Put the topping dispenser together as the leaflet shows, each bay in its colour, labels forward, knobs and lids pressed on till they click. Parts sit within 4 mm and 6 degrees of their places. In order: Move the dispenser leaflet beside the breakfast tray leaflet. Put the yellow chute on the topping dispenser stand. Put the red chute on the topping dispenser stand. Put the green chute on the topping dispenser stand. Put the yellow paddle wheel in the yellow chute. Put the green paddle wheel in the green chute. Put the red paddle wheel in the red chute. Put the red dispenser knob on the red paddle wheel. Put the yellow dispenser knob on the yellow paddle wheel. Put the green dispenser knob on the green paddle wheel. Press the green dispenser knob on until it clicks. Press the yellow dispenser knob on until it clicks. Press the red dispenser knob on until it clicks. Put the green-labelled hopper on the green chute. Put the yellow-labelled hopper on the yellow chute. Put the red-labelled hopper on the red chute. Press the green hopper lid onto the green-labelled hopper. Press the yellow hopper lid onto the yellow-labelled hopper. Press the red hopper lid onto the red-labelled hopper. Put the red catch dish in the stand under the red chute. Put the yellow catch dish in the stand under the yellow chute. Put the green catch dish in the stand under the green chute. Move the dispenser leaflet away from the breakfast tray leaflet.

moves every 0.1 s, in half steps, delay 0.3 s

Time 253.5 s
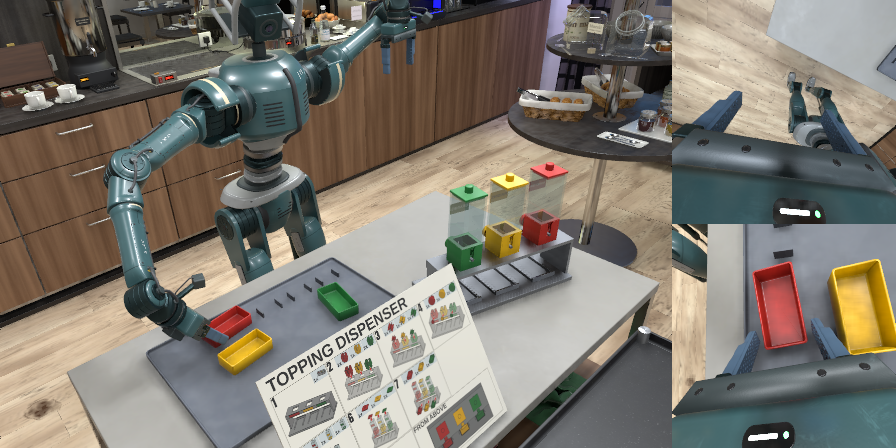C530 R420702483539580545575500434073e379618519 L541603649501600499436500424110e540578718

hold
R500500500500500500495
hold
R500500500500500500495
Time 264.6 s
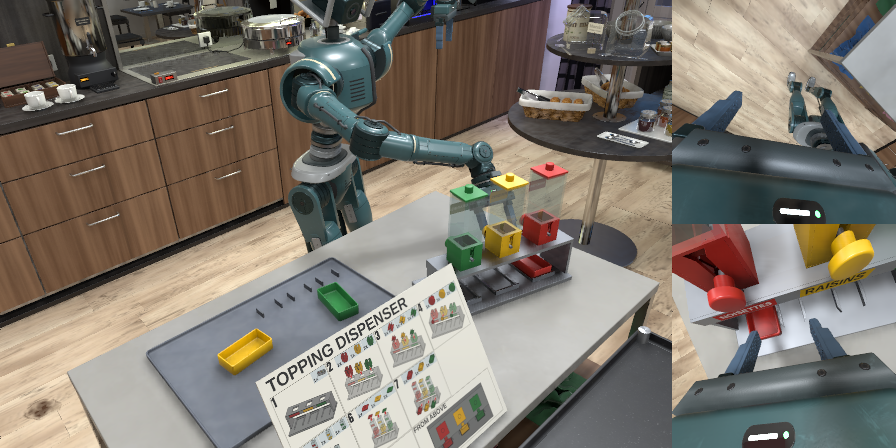C530 R594687544520580443406500467068e514623561 L586603718501600500457500410110e568578785

R370504464500526502500e406488476
R370502464500526502500e405486482
R368502464500526500500e404484488
R371502466500524500500
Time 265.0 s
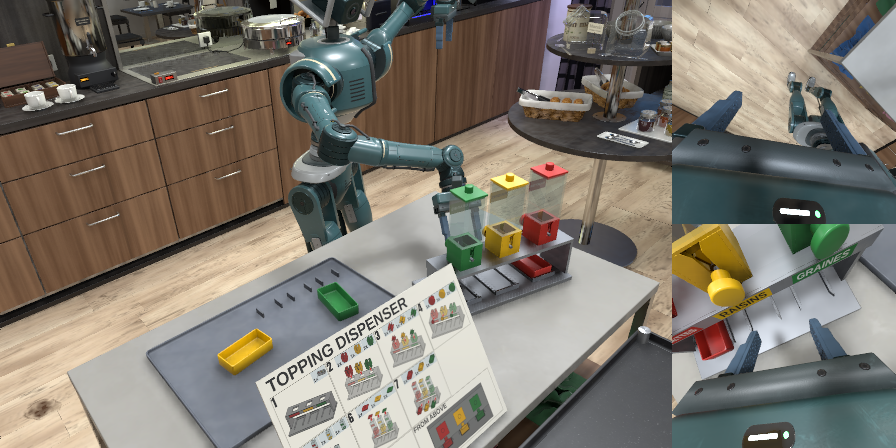C530 R568686537510580441401500483068e494621553 L586603718501600500457500410110e568578785

R372502464502524500500
R374502461502526502500
R375502455500526502500
R377502449500526502500
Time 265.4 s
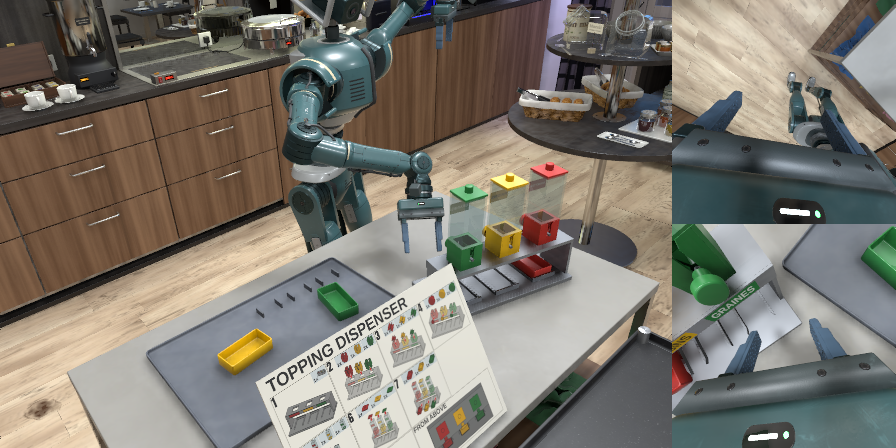C530 R541686529500580440400500501068e474618550 L586603718501600500457500410110e568578785

R380500445500526500503
R385500438500526500500
R389500431500524500500
R388502429500524500500
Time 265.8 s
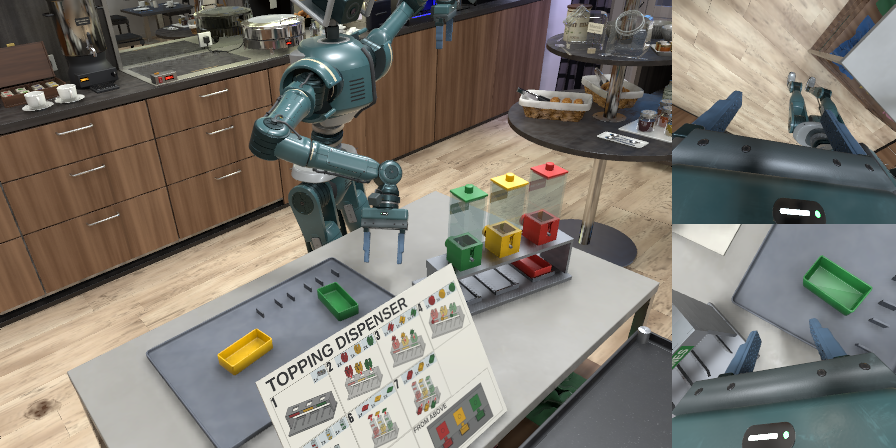C530 R515687519488581442402500520068e454615552 L586603718501600500457500410110e568578785

R390500429500524500500
R392500429500526500500
R390500429500526502500e473496513
R390500429500524502500e481500508
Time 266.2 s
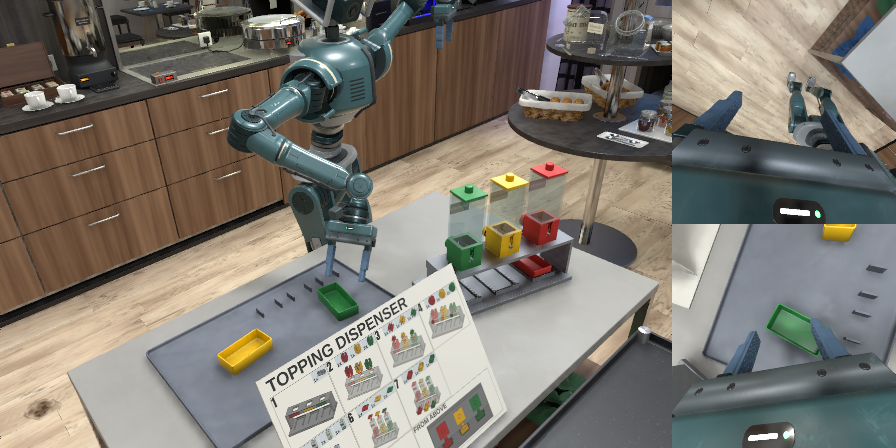C530 R492687505478581445407500537071e441611557 L586603718501600500457500410110e568578785

R392500429500524500500e489500505
R395500431500524498500e498500500
R401502436500522500500e506502497
R414500444500520500500e513506492
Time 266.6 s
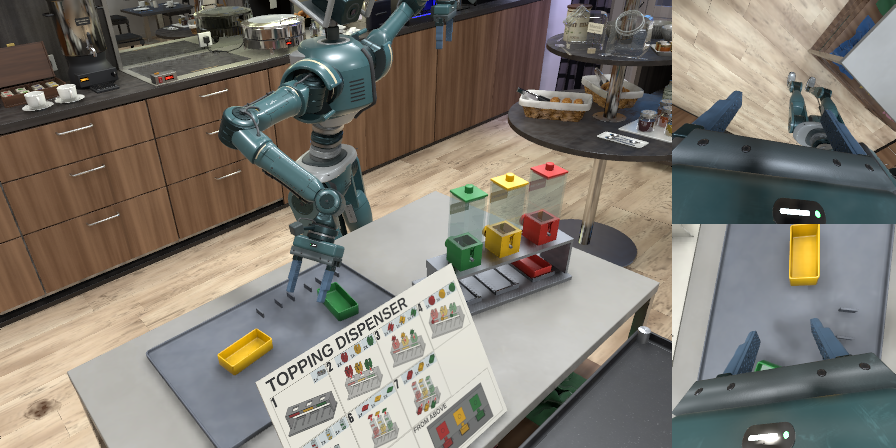C530 R470687490469581450415499553071e435610560 L586603718501600500457500410110e568578785

R434508456500516500500
R454520470500510500500
R476526483
R491522493498502500500
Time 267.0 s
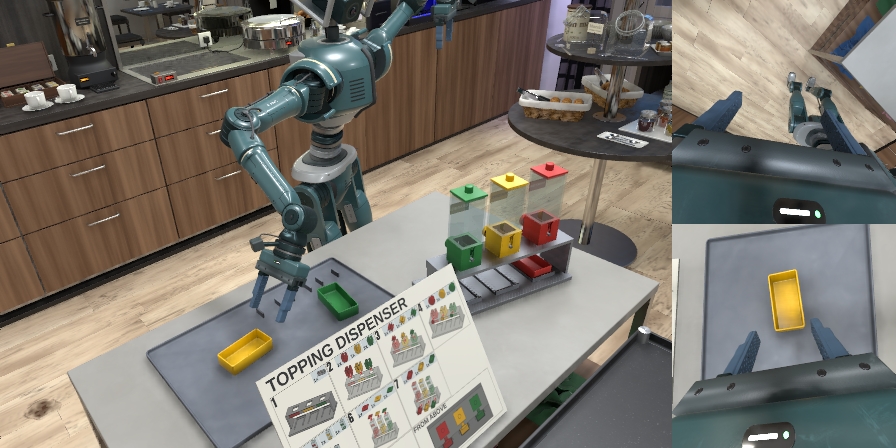C530 R451688477462581456425500566071e436610559 L586603718501600500457500410110e568578785

R498516498
R500510500
R500506502
R502504502
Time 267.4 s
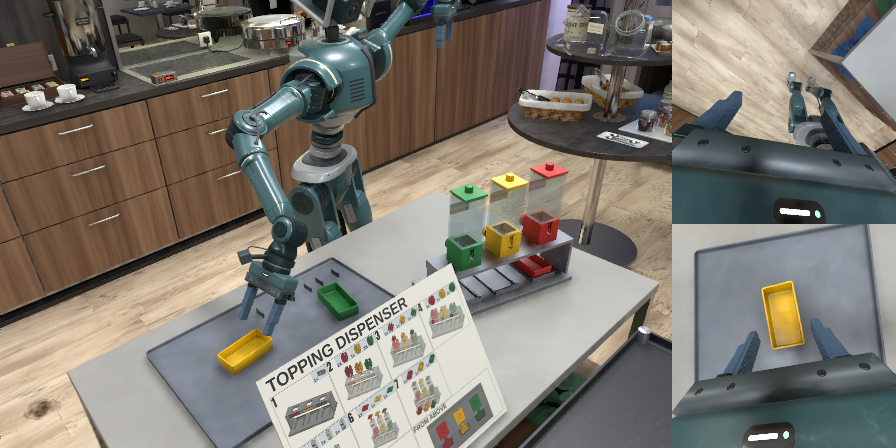C530 R446692473460581457427500568071e440612557 L586603718501600500457500410110e568578785

R500502500
hold
hold
hold
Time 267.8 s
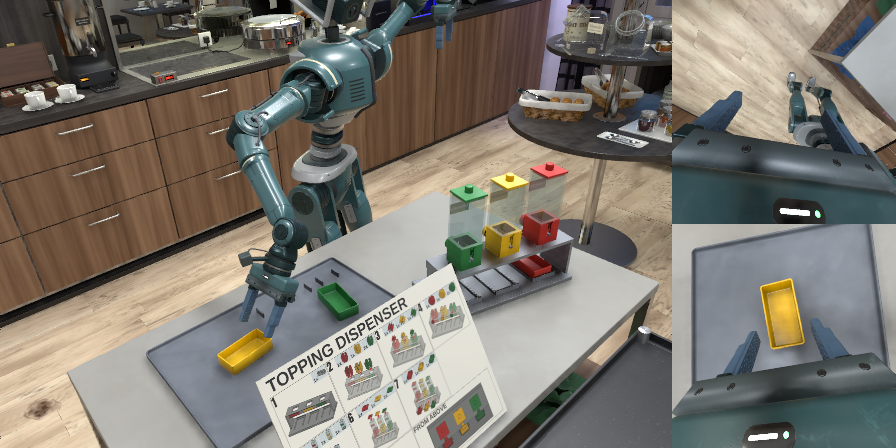C530 R446694474460581457427500568071e441612557 L586603718501600500457500410110e568578785

R504518500502500502500
R506536501
R506540499502500500500
R500532500
R498522500
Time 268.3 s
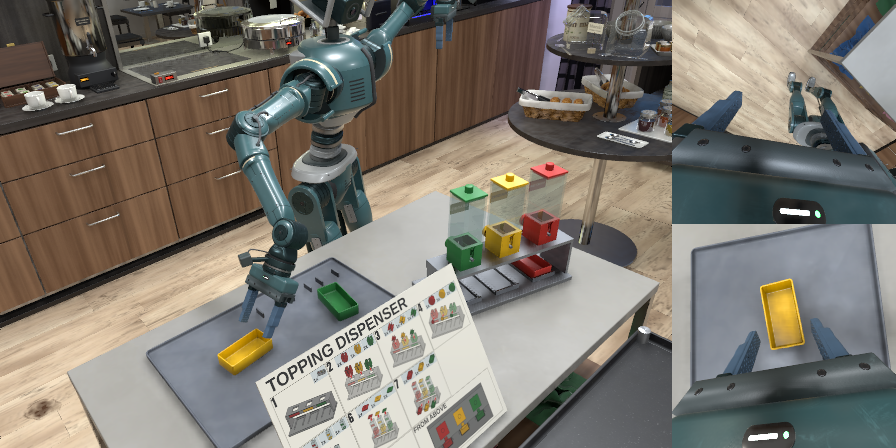C530 R446695474460581458427500568071e442613557 L586603718501600500457500410110e568578785

R500514502
R500506500
hold
hold
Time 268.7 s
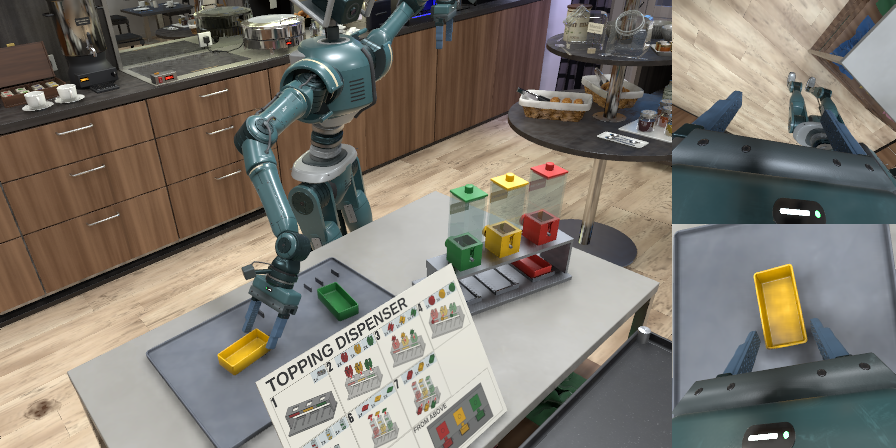C530 R447702474460582458427499568071e446615555 L586603718501600500457500410110e568578785

R500500500500500500495
hold
hold
R500500500500500500495
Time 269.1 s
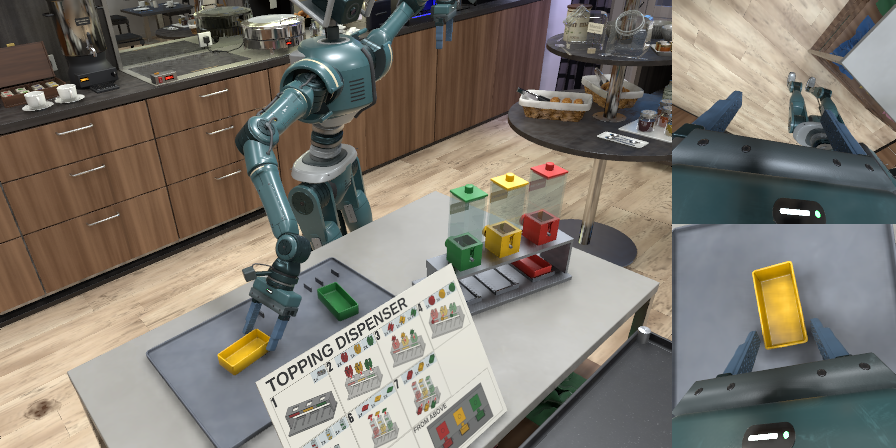C530 R447703474460582458427499568071e447615555 L586603718501600500457500410110e568578785

hold
R500500500500500500495
hold
R500500500500500500495
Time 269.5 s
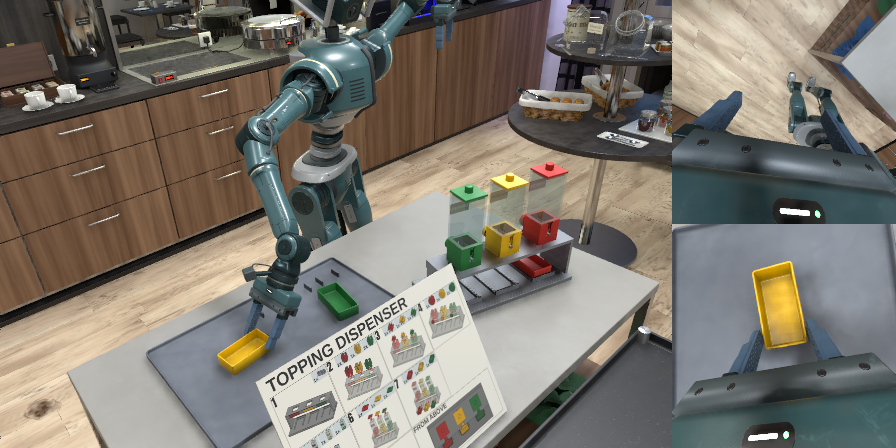C530 R447703474460582458427499568061e447615555 L586603718501600500457500410110e568578785

hold
hold
hold
hold
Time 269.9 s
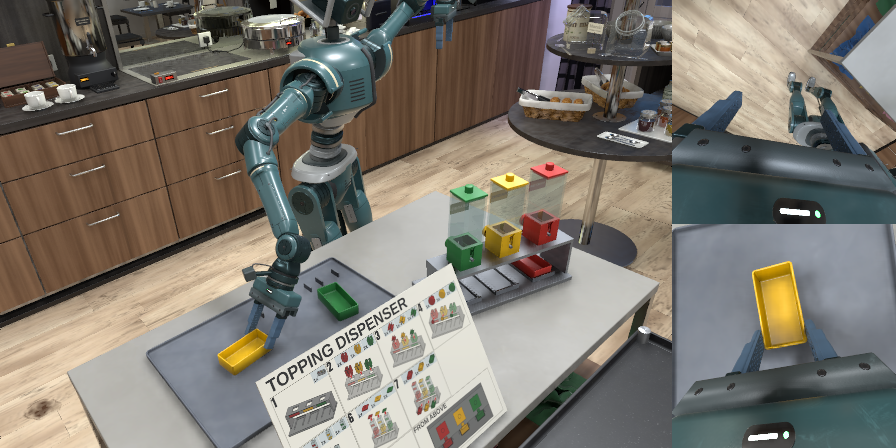C530 R447703474460582458427499568055e447615555 L586603718501600500457500410110e568578785

R500478500500500500505
R500452502
R505434509500498500500
R515430520500494500500
R531438536500488500500
R545452555500484500500e445484531
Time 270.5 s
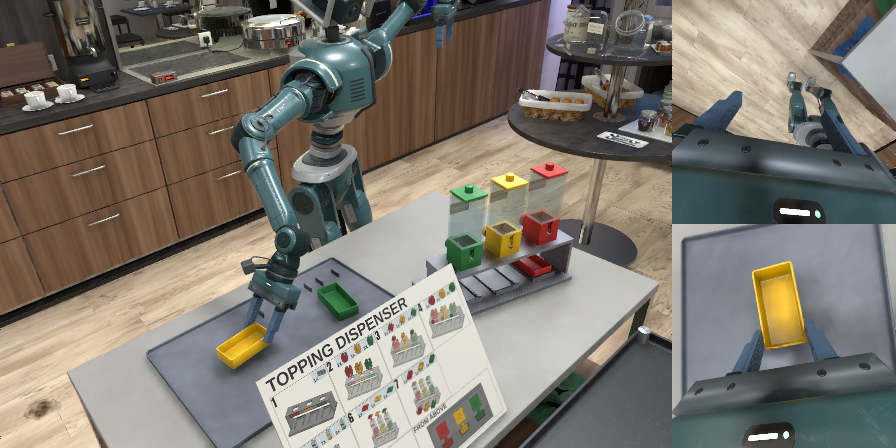C530 R447697474460582458427499568055e444614556 L586603718501600500457500410110e568578785

R564474575500480500500e453492530
R578494589502476500500
R583506596502472500500
R585510600500470500500
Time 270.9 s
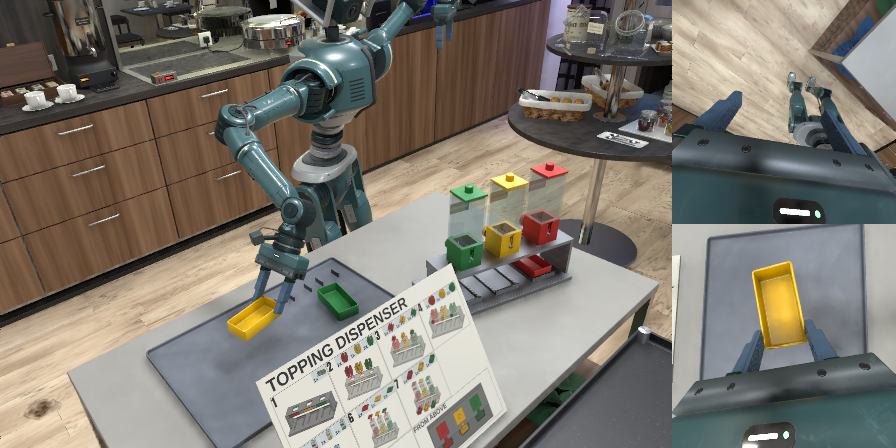C530 R454684483464581454421499561055e433609561 L586603718501600500457500410110e568578785

R583512600500472500500
R587514600502472500500
R591514595502472500500e513510488
R596512591502472500500
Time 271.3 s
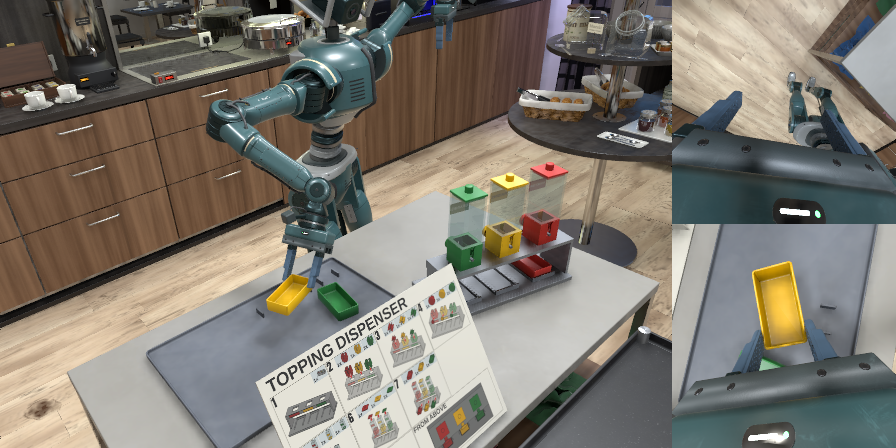C530 R471685503474581448410500544055e427607566 L586603718501600500457500410110e568578785

R603512582500470500500
R610512571500470500500
R618512558500470500500
R625510549502472500500
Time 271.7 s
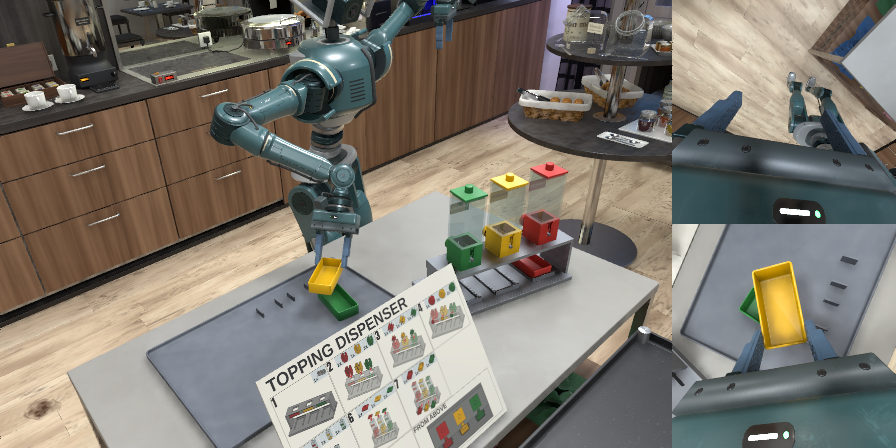C530 R489687523485582444403499525055e430609564 L586603718501600500457500410110e568578785

R626510541500472500500
R628510536500472500500e605526469
R629508534500472500500e608524476
R629506534500472498500e605520485
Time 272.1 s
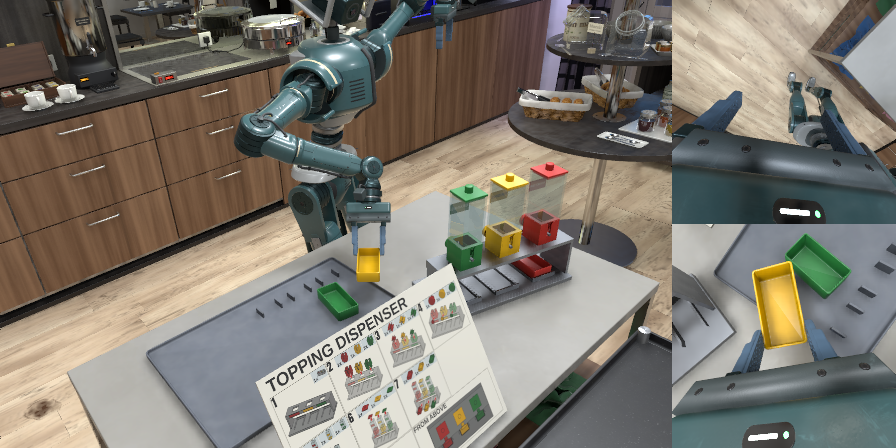C530 R514689535497582443400499505055e445614555 L586603718501600500457500410110e568578785

R627508534500472498500e602522493
R627508534500470498500e599518500
R625510535500472500500e597516506
R623510531500472500500e594514512
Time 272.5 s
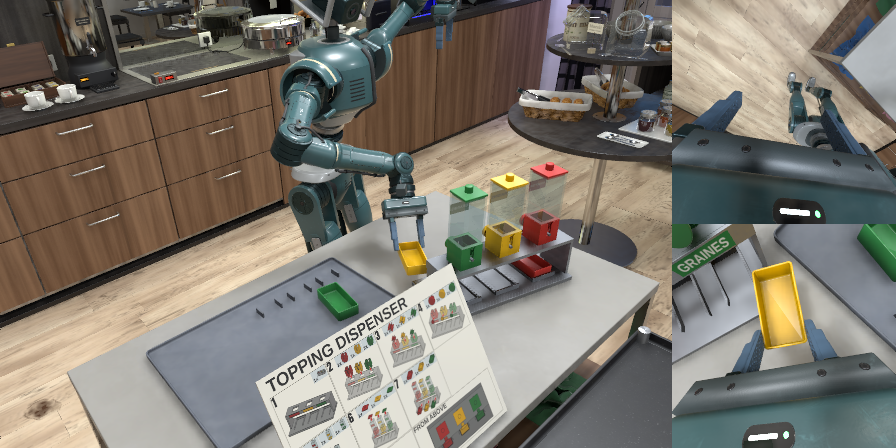C530 R540691543508582443401499485055e467619550 L586603718501600500457500410110e568578785

R608510511500478498500e576512515
R589510487500484498500
R561510468500490498500
R536510463
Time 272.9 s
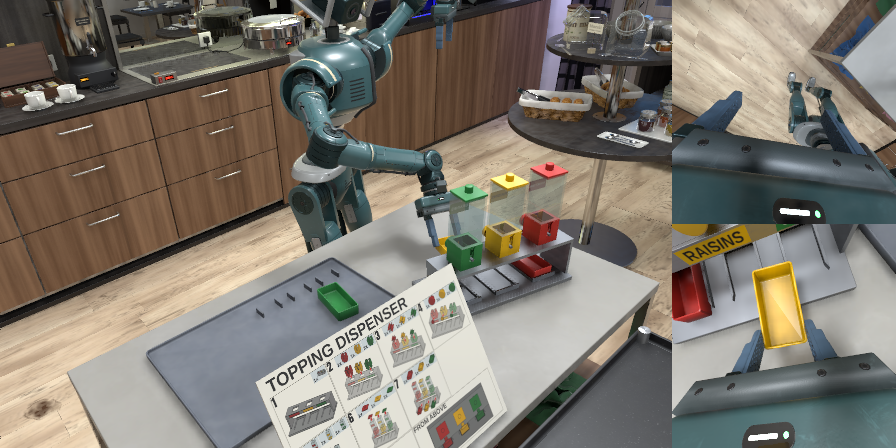C530 R566693549519582446406499465055e488622551 L586603718501600500457500410110e568578785

R516508468
R509504479
R504502487
R503500494
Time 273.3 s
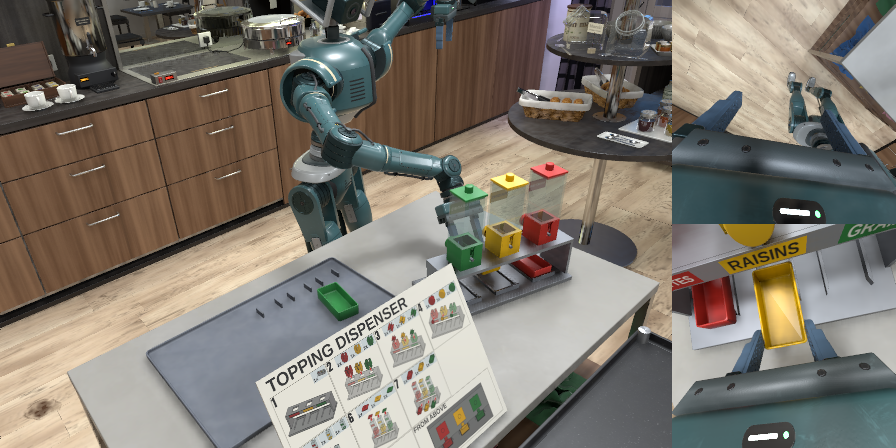C530 R578696544523581447408500460055e497624554 L586603718501600500457500410110e568578785

R501500496
hold
hold
hold
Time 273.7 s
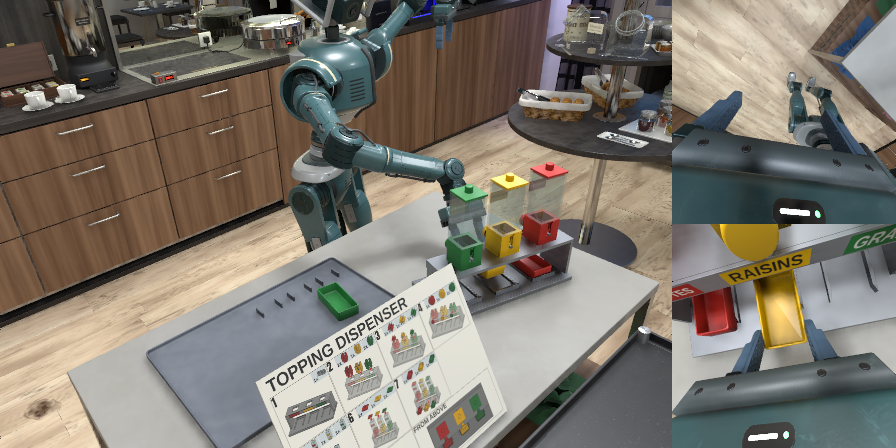C530 R579696541523581447408500460055e497624554 L586603718501600500457500410110e568578785

hold
hold
R498500498
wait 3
R506502485500498500500
R511504472
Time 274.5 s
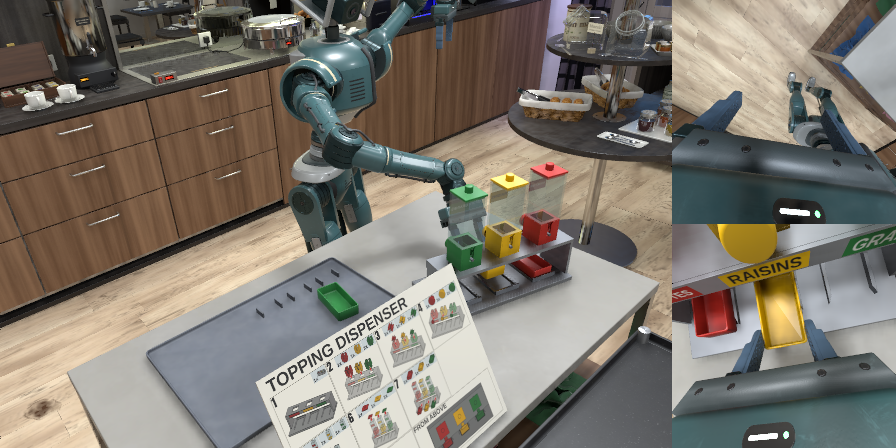C530 R579696541523581447408500460055e497624554 L586603718501600500457500410110e568578785

R514506464
R514508466498500498500
R511512472
R508516483
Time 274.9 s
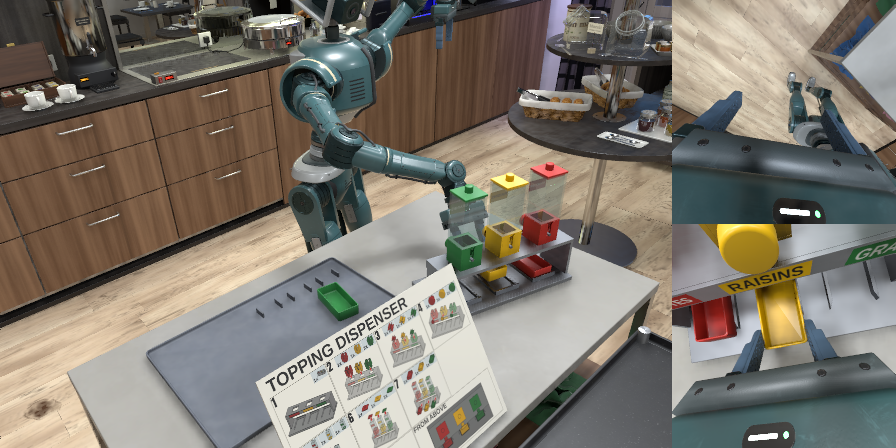C530 R580697538524581447409500459055e498625554 L586603718501600500457500410110e568578785

R503514490
R501508494
hold
R500502500
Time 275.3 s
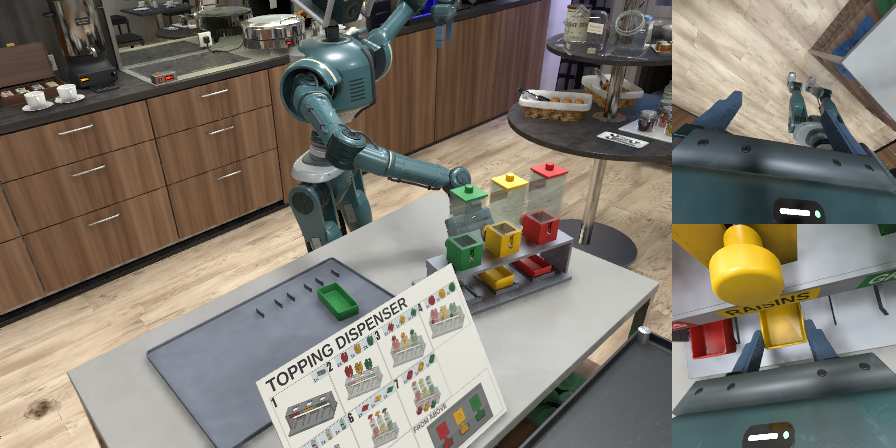C530 R582699532524581446409500459055e499626555 L586603718501600500457500410110e568578785

hold
hold
R500502500500500500513
hold
hold
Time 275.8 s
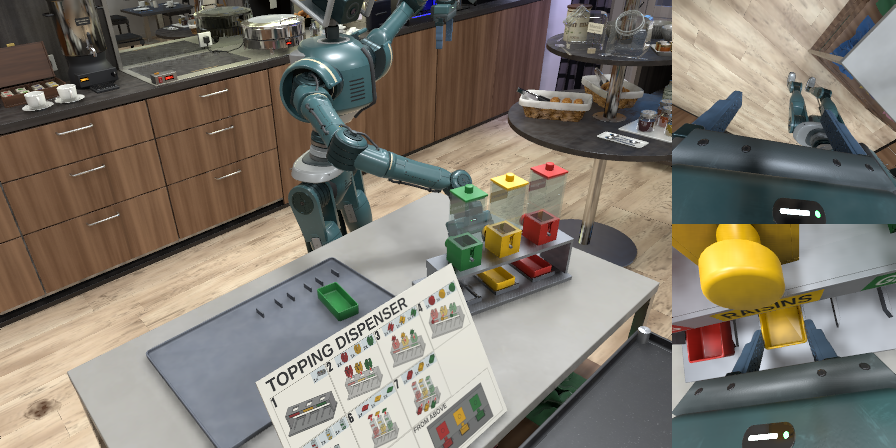C530 R582700532524581446409500459055e500627555 L586603718501600500457500410110e568578785

hold
R497490504
R488474516
R470460520
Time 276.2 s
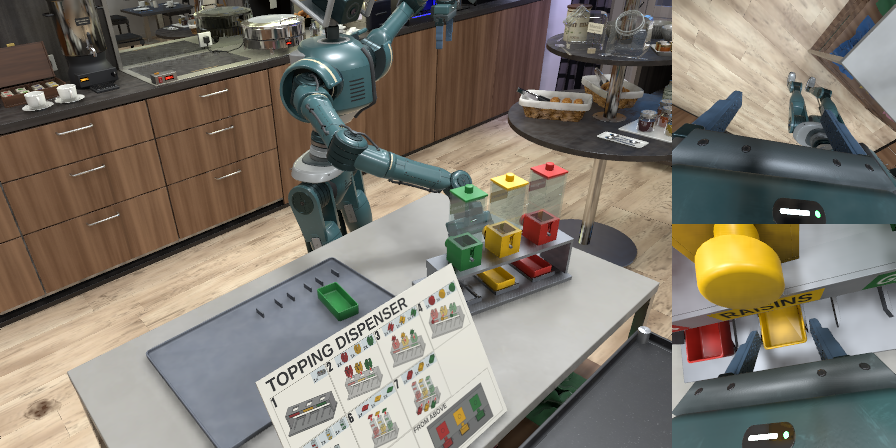C530 R582700532524581446409500459068e500627555 L586603718501600500457500410110e568578785

R448458517500498500500e447470480
R420468502
R397482485500496500500
R382492475
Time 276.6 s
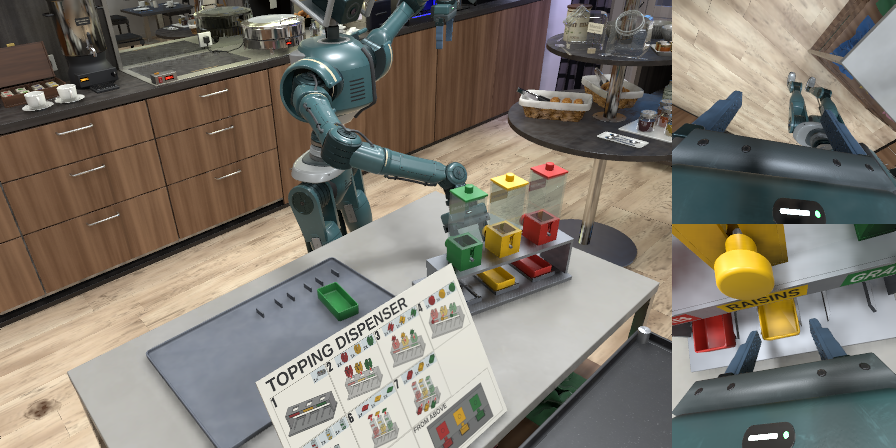C530 R578694535524581446409500459068e496625554 L586603718501600500457500410110e568578785

R380496473502496502500
R380496473
R379494471500496500500
R377494471500496500500
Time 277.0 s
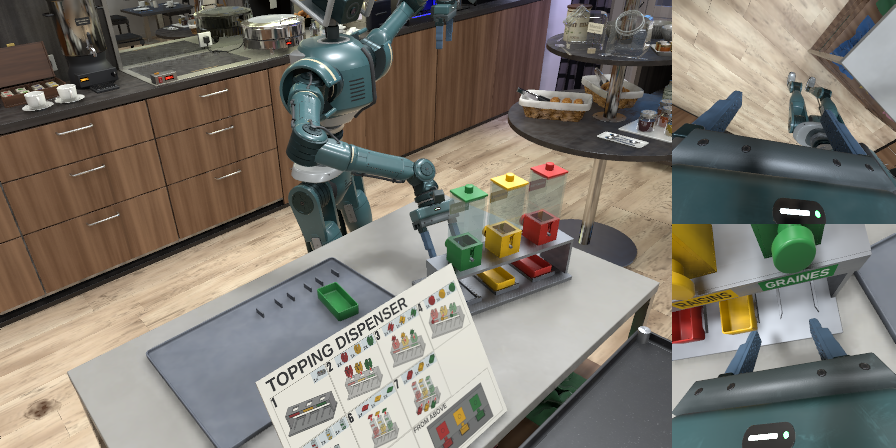C530 R557691531526581447410500457068e476619550 L586603718501600500457500410110e568578785

R378494473
R378494473500498500503
R380494473500496500500e398472553
R379494471500496502500e405474560
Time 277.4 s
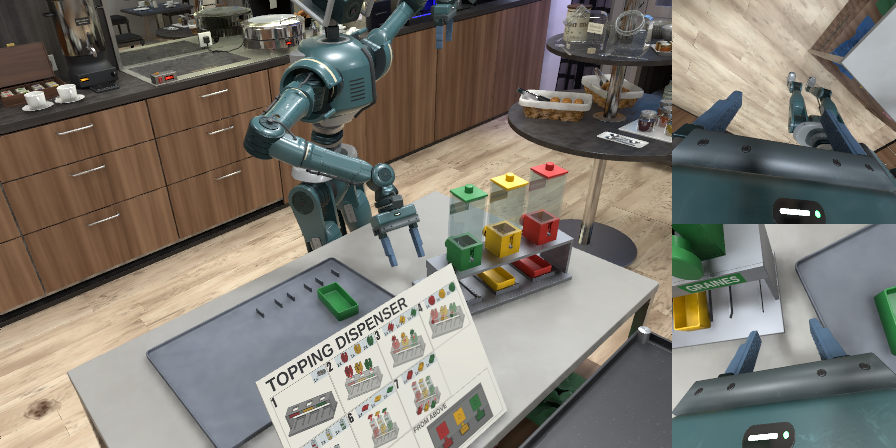C530 R531689525527581448411500454068e451615553 L586603718501600500457500410110e568578785

R382494473e415474563
R388496474500498500500
R402496478500496500500
R423504481
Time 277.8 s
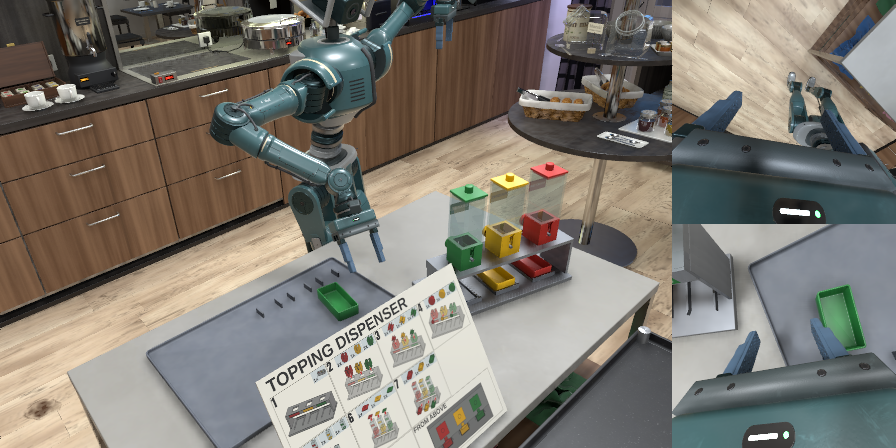C530 R507688519528581449412500452071e430609564 L586603718501600500457500410110e568578785

R450518488
R471526494
R488524498
R498516498
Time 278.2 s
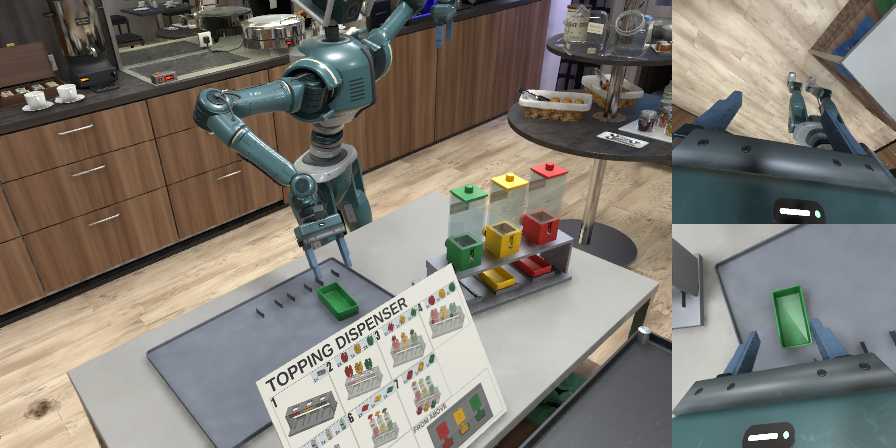C530 R488688515529581449413500450071e418603574 L586603718501600500457500410110e568578785

R500510500
R500506500
hold
R500502500
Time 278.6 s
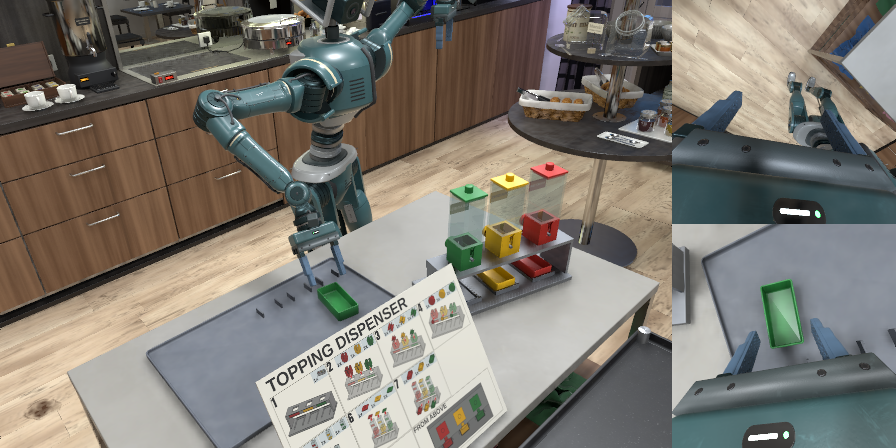C530 R486693514529581449413500450071e418603574 L586603718501600500457500410110e568578785

hold
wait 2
R504518501
R506536501502500502500
R504540501
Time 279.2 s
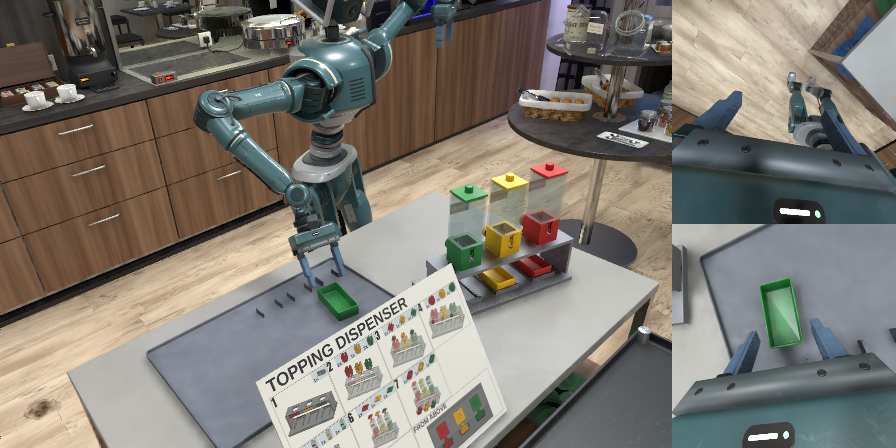C530 R486694514529581449413500451071e418604574 L586603718501600500457500410110e568578785

R500534500500500502500
R500524502
R500514500
R500506500
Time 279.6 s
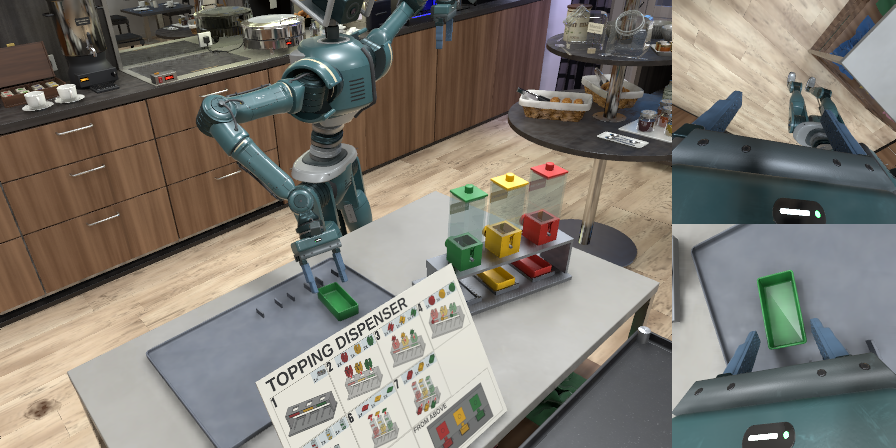C530 R486699515529582450413500451071e420606571 L586603718501600500457500410110e568578785

hold
hold
R500500500500500500495
hold
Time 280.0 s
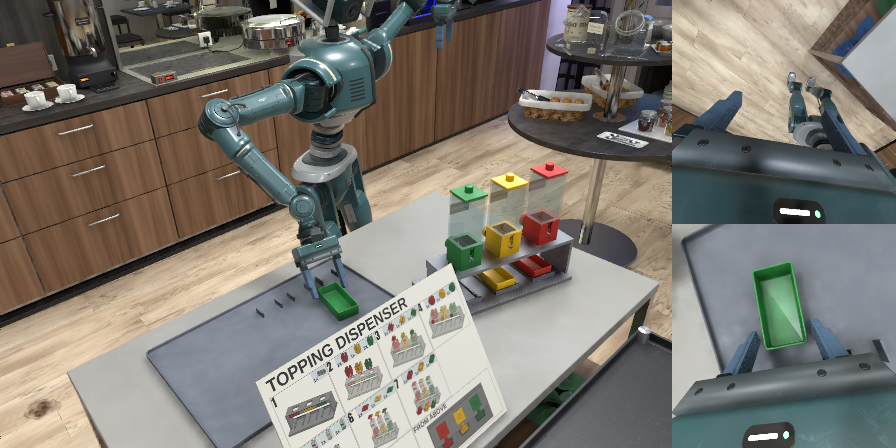C530 R486703515528582450413500451071e422608570 L586603718501600500457500410110e568578785

R500500500500500500495
hold
R500500500500500500495
hold
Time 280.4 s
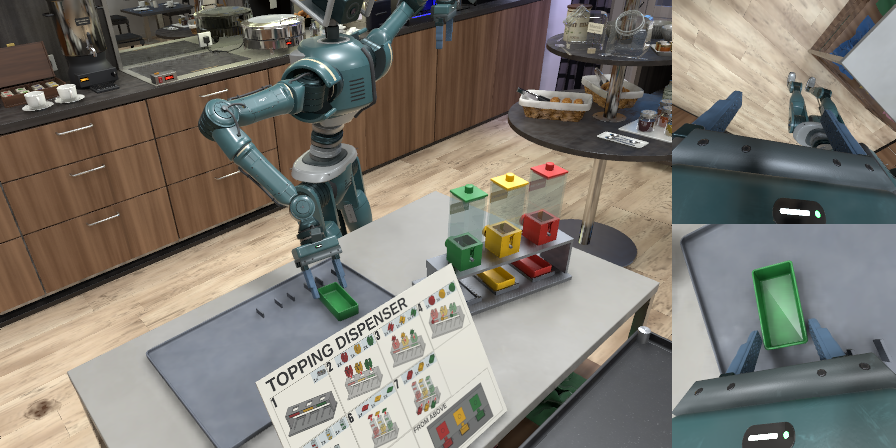C530 R486703515528582450413499451066e422608570 L586603718501600500457500410110e568578785

R500500500500500500495
hold
hold
hold
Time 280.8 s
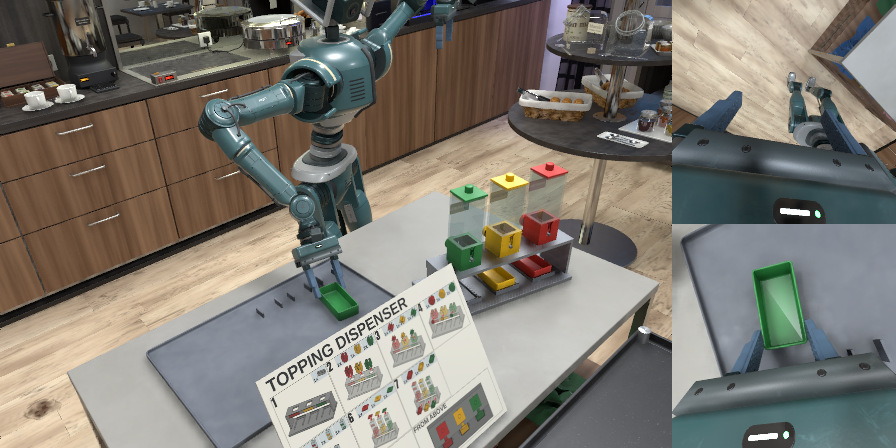C530 R486703515528582450413500451057e422608570 L586603718501600500457500410110e568578785

R500478502500500500495
R505456505
R514444516
R530446530500502500500
R553466554500504500500
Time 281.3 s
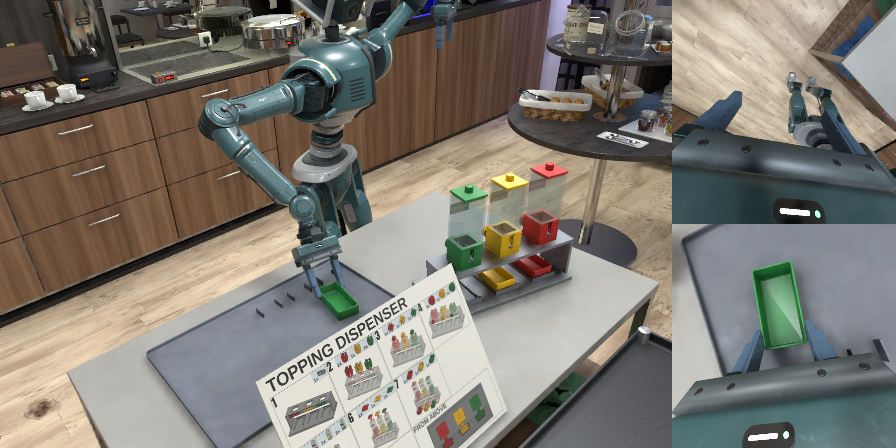C530 R487701515528582450413500450055e421607571 L586603718501600500457500410110e568578785

R571486570
R586500578500504500500
R592506577500504500500
R603508566500504498500
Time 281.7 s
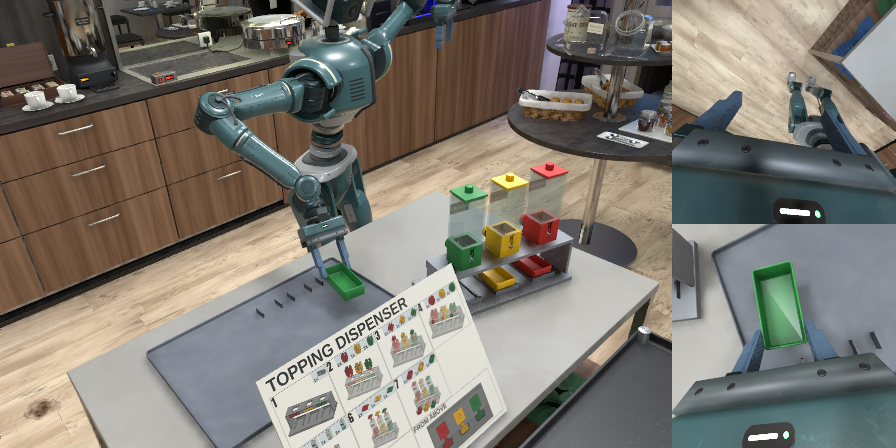C530 R492691521527582449412499452055e419605573 L586603718501600500457500410110e568578785

R611508551500504498500
R617506532500506500500
R619506517
R617506503500504500500
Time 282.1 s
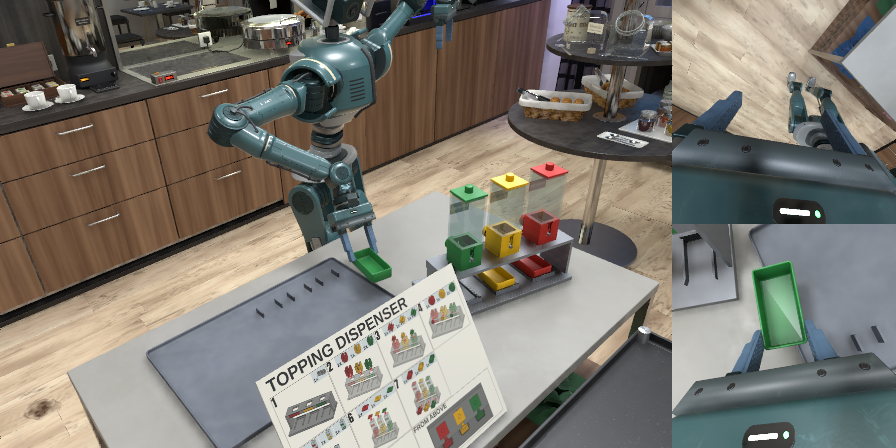C530 R511692537526582448411499454055e431610563 L586603718501600500457500410110e568578785

R612506492500504498500
R596508478e595506484
R574510464
R549508458500500500500
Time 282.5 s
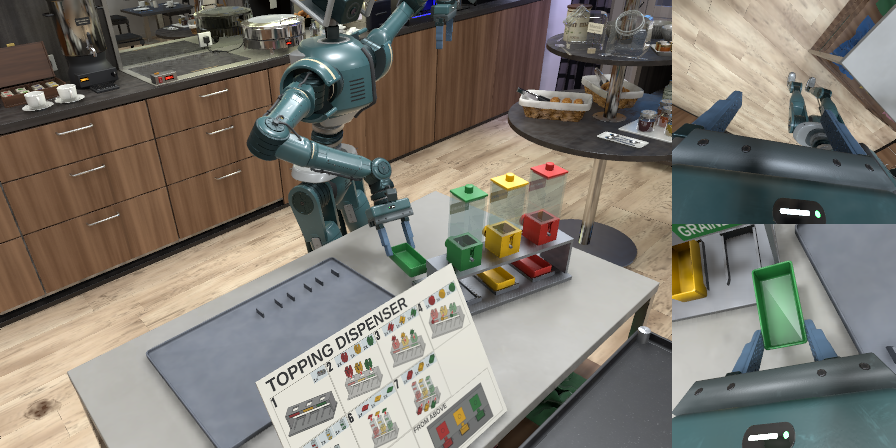C530 R535693541524582447410499457055e457615552 L586603718501600500457500410110e568578785

R528508462
R515506472
R510502481
R507502489
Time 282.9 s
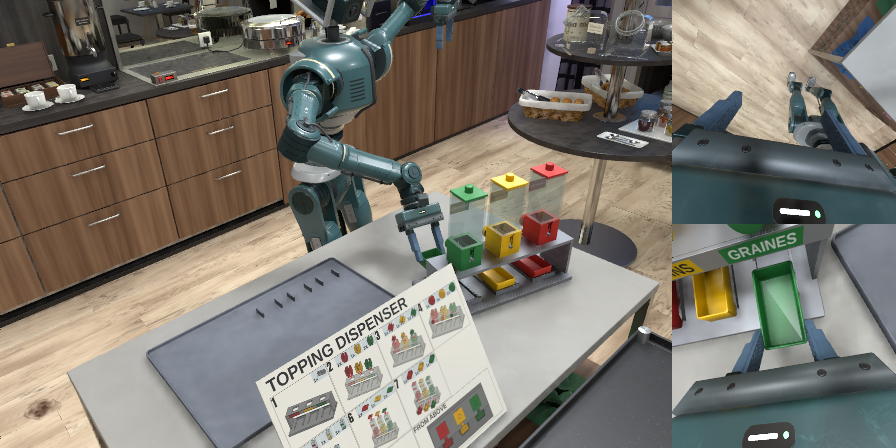C530 R551695535523582447409499459055e472617550 L586603718501600500457500410110e568578785

R503500494
R500500496
R500500496
hold
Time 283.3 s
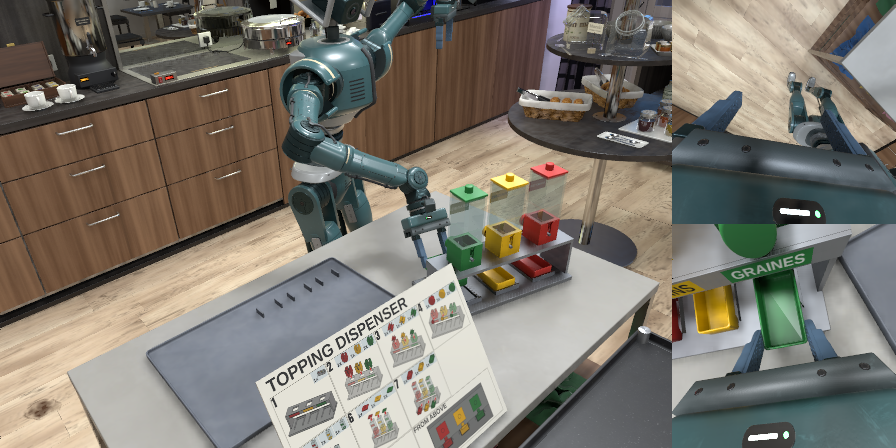C530 R554696531523582447409499459055e474617550 L586603718501600500457500410110e568578785

hold
hold
R506500487500502498500
R513504472
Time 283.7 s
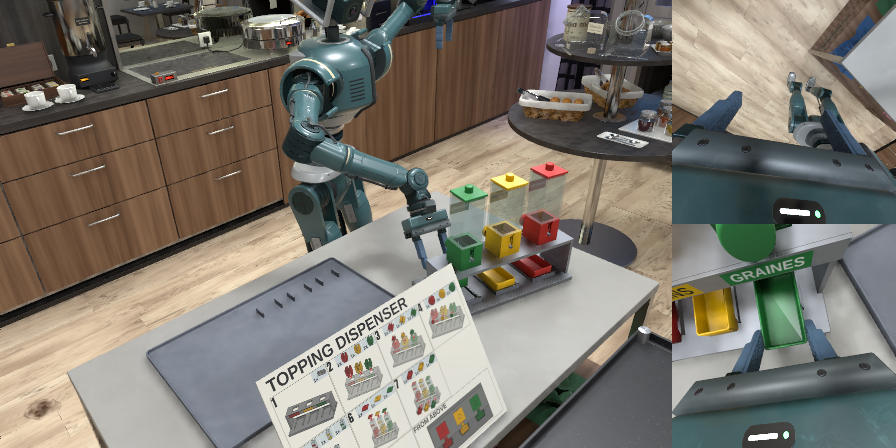C530 R554696530523582447409499459055e474617550 L586603718501600500457500410110e568578785

R513506462
R513510462498500500500
R511512472
R508516483
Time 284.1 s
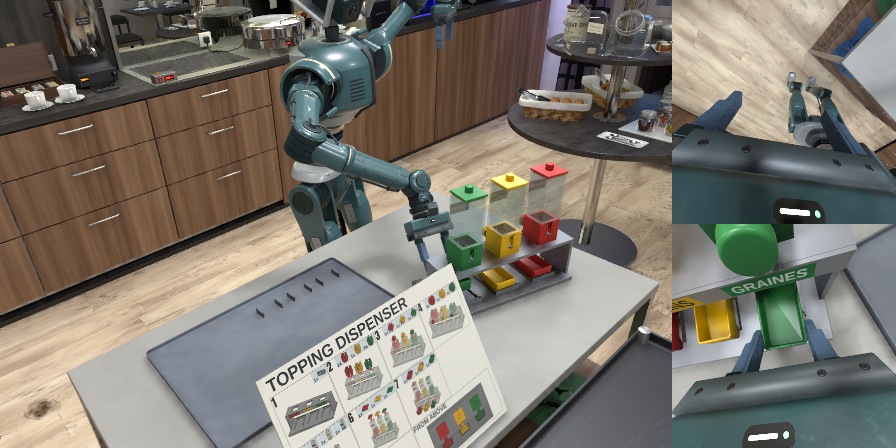C530 R555697526524581447409500459055e475618550 L586603718501600500457500410110e568578785

R503514490
R501508496
R500502498500500498500
R500500500
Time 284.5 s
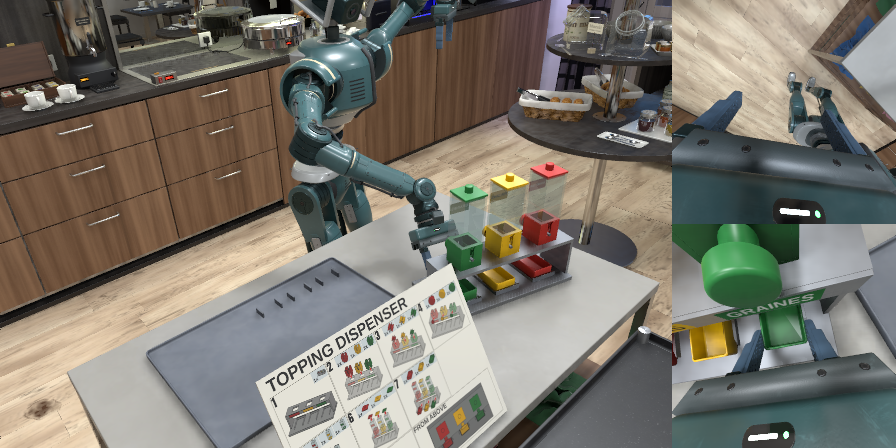C530 R558700521523581446409500460055e478619550 L586603718501600500457500410110e568578785

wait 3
R500502500
hold
R502502500
hold
hold
R500502500500500500513
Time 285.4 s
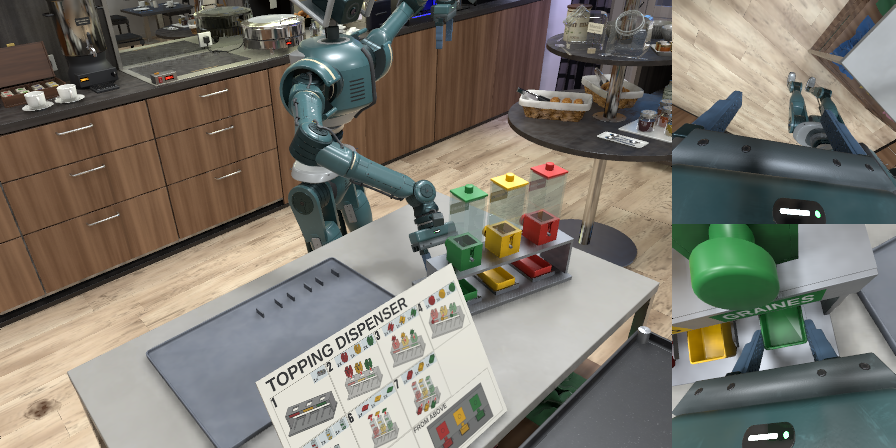C530 R558700521524581446409500460055e479619550 L586603718501600500457500410110e568578785

hold
hold
hold
R497490506
R490474515500502500500
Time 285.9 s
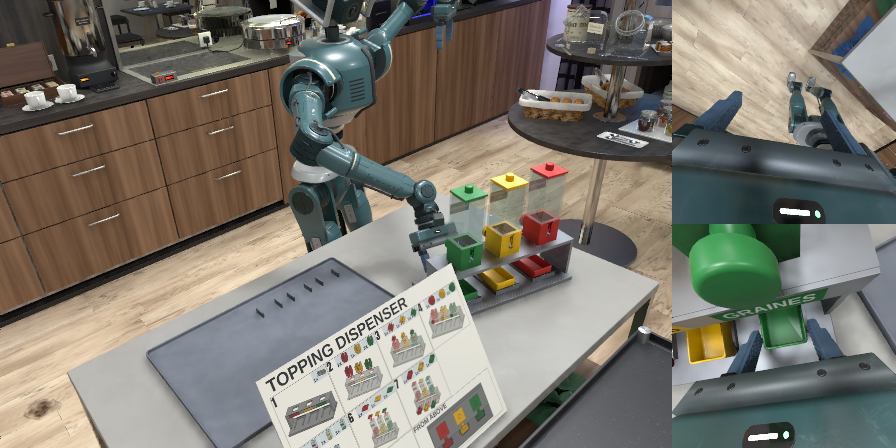C530 R558701521524581446409500459068e479619550 L586603718501600500457500410110e568578785

R477458523502506498500
R458448521506514497497
R433446512507526495500
R409448501511538491500
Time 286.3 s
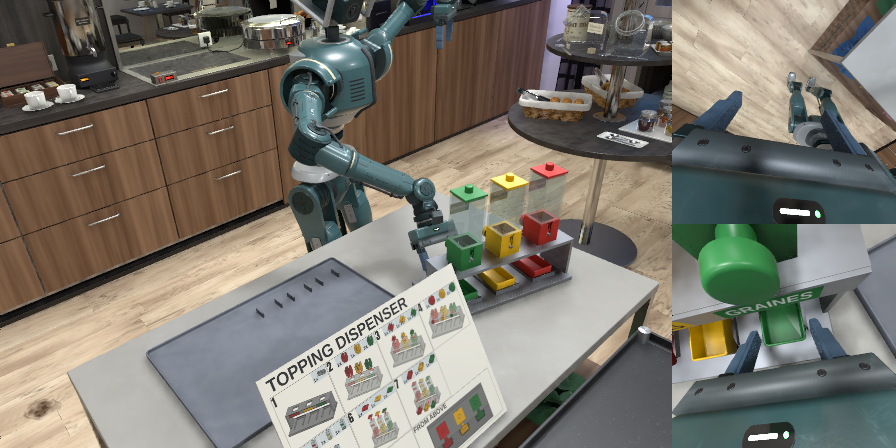C530 R557698522524581446408500460068e477619550 L586603718501600500457500410110e568578785

R394450487513546488495
R392446471512552486500
R403444452512554484496
R417446432510554485500
